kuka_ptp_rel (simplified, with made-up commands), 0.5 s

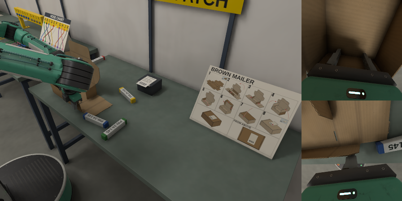R joints 71 55 -114 120 59 -53 72, 410 -216 40, 4 18 -98, 5 -98 -18, 0. L joints 62 25 -97 95 62 -74 -12, 502 59 15, 0 -1 -100, -100 -5 0, 70. Torso joints 727. Base. Camera 33 -1159 758, 58 56 -59, 68 -73 -1

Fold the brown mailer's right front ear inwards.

R: PTP_REL {A1 0.38, A2 -8.70, A3 5.02, A4 -13.19, A5 21.16, A6 2.16, A7 -15.07}
L: PTP_REL {A1 0.04, A2 0.02, A3 0.14, A4 -0.10, A5 0.36, A6 -0.01, A7 -0.20}
L: GRIP(70.1)
SET_torso({t1 -1.1})
